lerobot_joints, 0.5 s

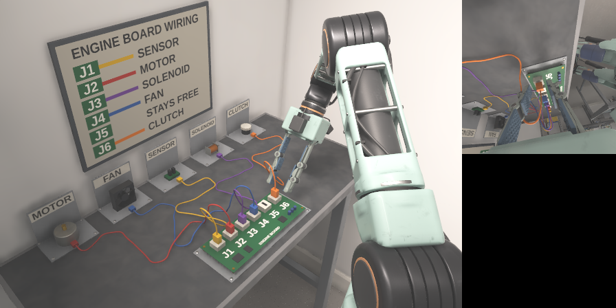R joints 56 55 -11 74 30 83 -154, 343 -388 67, 13 56 -82, -97 23 0, 40. Torso joints 327. Camera 68 354 694, 41 -71 -57, -87 -49 -1
{"j1.pos": 56.4, "j2.pos": 54.7, "j3.pos": -11.3, "j4.pos": 73.5, "j5.pos": 30.0, "j6.pos": 83.4, "j7.pos": -153.8, "grip.pos": 29, "t1.pos": 326.7}

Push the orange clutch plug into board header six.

{"j1.pos": 54.2, "j2.pos": 40.6, "j3.pos": -14.5, "j4.pos": 85.2, "j5.pos": 26.9, "j6.pos": 73.3, "j7.pos": -153.6, "grip.pos": 43, "t1.pos": 326.5}
